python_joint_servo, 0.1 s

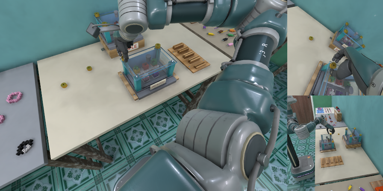R joints 132 72 -122 129 69 -77 74, 470 -257 123, 0 0 -100, 96 -28 0, 29, tips 15 25 124, 23 68 125, 6 69 125, -10 41 61, -22 40 55. Torso joints 526. Base. Head -41 57. Camera 105 -50 454, 41 -36 -84, -65 -76 0
arm.servo_j([2.308, 1.258, -2.134, 2.251, 1.204, -1.343, 1.287])
arm.gripper.move(0.029)
arm.move_thumb(0.015, 0.025, 0.124)
arm.move_index(0.023, 0.068, 0.125)
arm.move_middle(0.006, 0.069, 0.125)
arm.move_ring(-0.010, 0.041, 0.061)
arm.move_little(-0.022, 0.040, 0.055)
torso.move(0.526)
base.move(0.000, 0.000, 0.000)
head.move(-0.714, 0.991)

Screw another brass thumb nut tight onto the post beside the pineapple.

arm.servo_j([2.285, 1.379, -2.098, 2.193, 1.365, -1.129, 0.716])
arm.move_thumb(0.014, 0.025, 0.124)
arm.move_index(0.023, 0.068, 0.126)
arm.move_ring(-0.010, 0.039, 0.065)
arm.move_little(-0.022, 0.040, 0.058)
